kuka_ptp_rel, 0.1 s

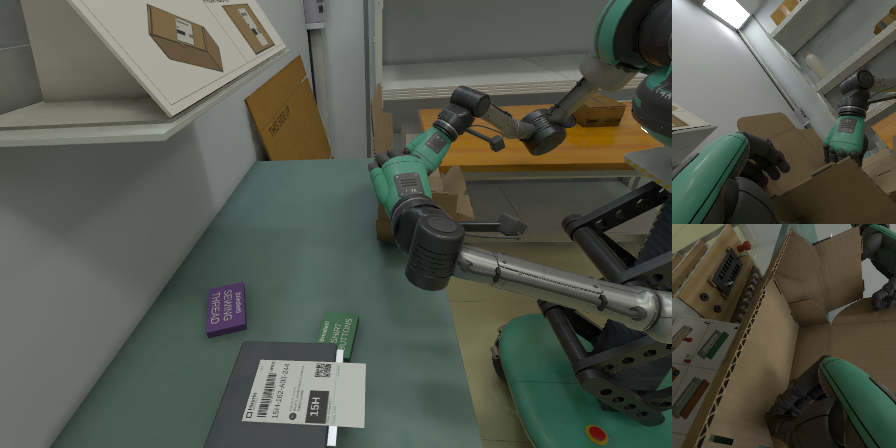R joints 29 25 -28 118 26 -70 -39, 537 -86 826, 52 -21 -83, 39 92 1, 0, tips 13 39 124, 22 52 126, 5 49 124, -12 50 119, -27 48 109. L joints 47 39 -28 79 131 -67 -78, 564 117 923, 11 -77 -62, -12 61 -78, 52, tips 15 -14 125, 21 -80 125, 4 -80 125, -13 -80 122, -27 -85 109. Torso joints 194. Base. Camera 604 647 1201, 11 -84 -54, -99 -9 -7

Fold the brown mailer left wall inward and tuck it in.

L: PTP_REL {A1 0.88, A2 -0.16, A3 -0.17, A4 -2.22, A5 -0.05, A6 -2.48, A7 -0.96}
L: GRIP(50.3)
